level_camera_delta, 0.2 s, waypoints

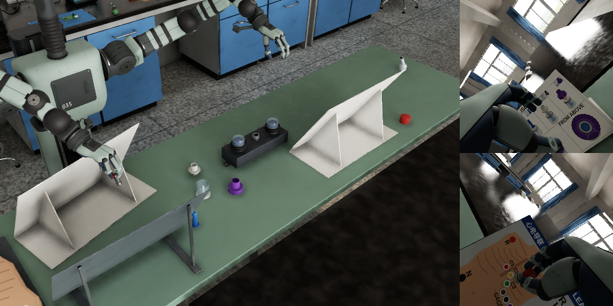R -306 823 937, 31 94 -16, 83 -35 -43, 8, tips 12 27 104, 20 47 105, 5 47 105, -8 36 47. L 166 763 1507, 25 94 -24, -69 35 64, 53, tips 13 -6 105, 20 -72 105, 5 -72 105, -8 -34 56. Base. Camera 1097, 0 62 78, 100 0 0

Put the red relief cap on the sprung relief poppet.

R501500500500500500492t501513496i498492497m500493497r500500500 L501500500t500500500i500499500m500500500r500499500 B496548485
